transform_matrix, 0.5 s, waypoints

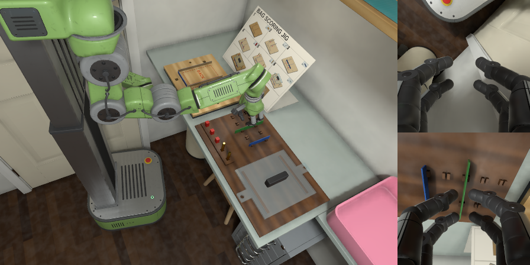R 569 -156 978, 17 9 -98, -41 91 1, 13, tips 19 -14 147, 18 14 147, -18 15 146, -18 -15 146. L 169 241 601, -2 13 -99, -84 53 9, 29, tips 18 23 147, 18 -22 147, -18 -22 147, -18 23 147. Base. Camera 166 -769 1817, 18 55 -81, 98 -20 8
right matrix: -0.897 -0.408 0.168 0.569 -0.399 0.913 0.089 -0.156 -0.189 0.013 -0.982 0.978; gripper: 0.013; thumb: 0.019 -0.014 0.147; index: 0.018 0.014 0.147; middle: -0.018 0.015 0.146; ring: -0.018 -0.015 0.146
left matrix: -0.542 -0.840 -0.019 0.169 -0.834 0.535 0.135 0.241 -0.103 0.089 -0.991 0.601; gripper: 0.029; thumb: 0.018 0.023 0.147; index: 0.018 -0.022 0.147; middle: -0.018 -0.022 0.147; ring: -0.018 0.023 0.147
base: 0.000 0.000 0.000

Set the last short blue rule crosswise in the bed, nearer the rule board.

right matrix: -0.966 -0.259 0.000 0.611 -0.259 0.966 0.001 -0.219 0.000 0.001 -1.000 0.955; thumb: 0.019 -0.014 0.146; middle: -0.018 0.015 0.147
left matrix: -0.542 -0.840 -0.018 0.169 -0.834 0.535 0.135 0.241 -0.104 0.088 -0.991 0.600; thumb: 0.018 0.023 0.146; index: 0.018 -0.023 0.146; middle: -0.018 -0.023 0.146; ring: -0.018 0.023 0.146
